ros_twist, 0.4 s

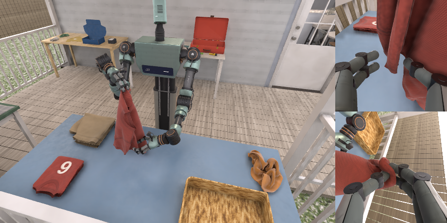R 541 -54 1301, 55 75 -37, 27 25 93, 0, tips 0 -10 144, 12 2 146, -12 4 147. L 598 1 949, 14 -90 -41, -99 -15 0, 42, tips 0 30 145, 12 -29 146, -12 -28 147. Base. Camera 1285 346 1761, -78 -18 -59, -23 97 1

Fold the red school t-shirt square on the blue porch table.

right_twist: {linear: {x: 0.000, y: 0.000, z: 0.000}, angular: {x: 0.00, y: 0.00, z: 0.00}}
right_gripper: {position: 0.000}
right_thumb: {thumb_x: 0.000, thumb_y: 0.000, thumb_z: 0.000}
right_index: {index_x: 0.000, index_y: 0.000, index_z: 0.000}
right_middle: {middle_x: 0.000, middle_y: 0.000, middle_z: 0.000}
left_twist: {linear: {x: -0.001, y: -0.025, z: -0.005}, angular: {x: 0.00, y: 0.00, z: 0.00}}
left_gripper: {position: 0.042}
left_thumb: {thumb_x: 0.000, thumb_y: 0.000, thumb_z: 0.000}
left_index: {index_x: 0.000, index_y: 0.000, index_z: 0.000}
left_middle: {middle_x: 0.000, middle_y: 0.000, middle_z: 0.000}
cmd_vel: {linear: {x: 0.000, y: 0.000}, angular: {z: 0.000}}
